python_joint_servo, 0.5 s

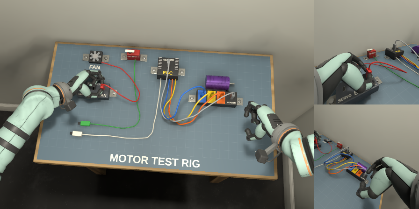R joints 116 91 -75 114 -104 65 -137, 568 -199 159, 4 40 -92, 100 4 6, 16, tips 14 19 91, 14 59 92, 5 36 62. L joints 87 69 -65 79 132 -39 29, 700 184 37, -3 -71 -70, -99 13 -8, 3, tips 17 -27 91, 15 -49 91, 5 -38 53. Torso joints 112. Base. Camera 343 9 979, 31 1 -95, 3 -100 -1
right.servo_j([2.021, 1.590, -1.312, 1.993, -1.814, 1.126, -2.393])
right.gripper.move(0.016)
right.move_thumb(0.014, 0.019, 0.091)
right.move_index(0.014, 0.059, 0.092)
right.move_middle(0.005, 0.036, 0.062)
left.servo_j([1.526, 1.205, -1.141, 1.371, 2.296, -0.689, 0.510])
left.gripper.move(0.003)
left.move_thumb(0.017, -0.027, 0.091)
left.move_index(0.015, -0.049, 0.091)
left.move_middle(0.005, -0.038, 0.053)
torso.move(0.112)
base.move(0.000, 0.000, 0.000)

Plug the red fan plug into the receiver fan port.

right.servo_j([2.022, 1.586, -1.312, 1.988, -1.813, 1.128, -2.395])
right.gripper.move(0.017)
right.move_thumb(0.015, 0.019, 0.091)
right.move_index(0.013, 0.059, 0.092)
left.servo_j([1.498, 1.188, -1.113, 1.351, 2.319, -0.699, 0.449])
left.gripper.move(0.000)
left.move_thumb(0.018, -0.053, 0.073)
left.move_index(0.022, -0.026, 0.071)
left.move_middle(0.005, -0.037, 0.053)
